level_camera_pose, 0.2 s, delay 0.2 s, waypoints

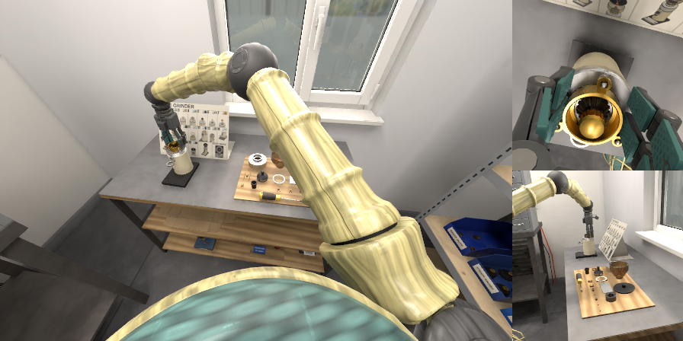R -391 485 690, -1 100 1, 98 1 -19, 59. Camera 665, 0 70 71, 100 0 0
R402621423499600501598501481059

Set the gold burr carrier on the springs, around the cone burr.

R402621422500600501598500481069
